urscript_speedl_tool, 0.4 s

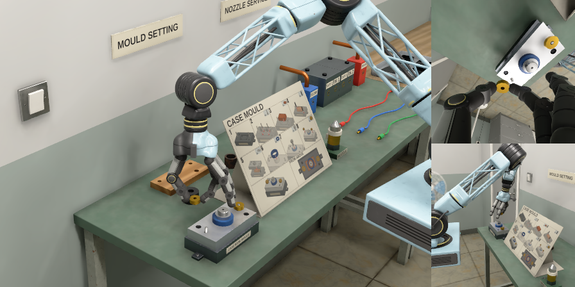R -33 868 1421, 1 98 -18, 100 -2 -6, 23, tips 0 -25 175, 30 94 176, 0 21 178, -30 95 176. Base. Camera 1023, 1 45 89, 100 -2 0

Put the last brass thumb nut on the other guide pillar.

speedl(in_tool([-0.052, 0.060, 0.093, -0.06, -0.07, -0.47]), a=5)
rq_move(241)
set_thumb([0.000, 0.000, 0.000])
set_index([0.000, 0.000, 0.000])
set_middle([0.000, 0.000, 0.000])
set_ring([0.000, 0.000, 0.000])
set_base([0.000, 0.000, 0.000])
